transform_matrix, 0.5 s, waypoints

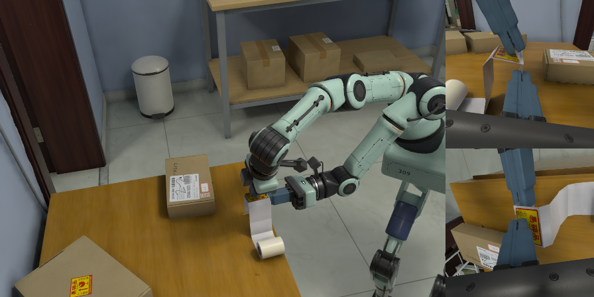R 463 -384 115, -27 -32 -91, 59 69 -42, 0. L 436 -372 69, 76 -65 0, -64 -75 -17, 0. Camera 1183 48 875, -65 -47 -60, -55 83 -6
right matrix: -0.758 0.592 -0.274 0.463 0.652 0.688 -0.320 -0.384 -0.001 -0.421 -0.907 0.115; gripper: 0.000
left matrix: -0.116 -0.642 0.758 0.436 -0.131 -0.747 -0.652 -0.372 0.985 -0.175 0.002 0.069; gripper: 0.000

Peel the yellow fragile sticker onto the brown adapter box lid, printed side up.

right matrix: -0.758 0.592 -0.274 0.463 0.652 0.687 -0.320 -0.384 -0.001 -0.421 -0.907 0.116
left matrix: -0.114 -0.642 0.758 0.436 -0.132 -0.747 -0.652 -0.372 0.985 -0.175 0.001 0.068
